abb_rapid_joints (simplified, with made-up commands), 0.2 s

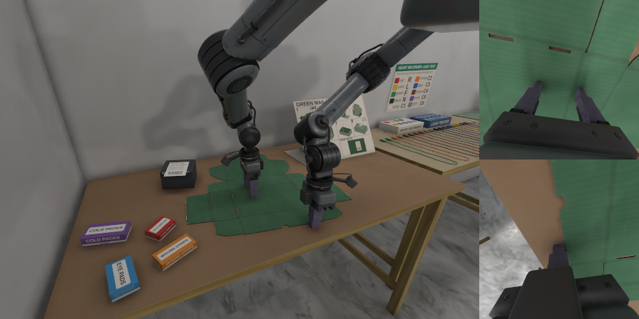R joints 39 -16 -110 62 -60 -38 101, 177 145 13, -4 1 -100, 90 -43 -4, 0. L joints 48 25 -88 66 -56 -24 6, 437 165 15, -2 -4 -100, 90 -43 0, 66. Torso joints 618. Base. Camera -110 644 461, 72 -56 -41, -62 -78 -1
T_ROB_R: MoveAbsJ [39.2,-15.7,-110.3,61.5,-60.4,-37.9,101.0], v10, fine, tool0;
T_ROB_R: g_MoveTo 0.0;
T_ROB_L: MoveAbsJ [47.5,25.4,-87.9,65.8,-56.4,-24.1,6.0], v10, fine, tool0;
T_ROB_L: g_MoveTo 65.5;
Set_torso [617.6];
Set_base [0.0,0.0,0.0];

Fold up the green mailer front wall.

T_ROB_R: MoveAbsJ [39.6,-15.1,-110.0,62.1,-60.5,-37.7,100.8], v40, fine, tool0;
T_ROB_L: MoveAbsJ [46.5,25.4,-88.3,65.2,-55.1,-23.6,5.2], v40, fine, tool0;
T_ROB_L: g_MoveTo 66.0;
Set_torso [616.6];
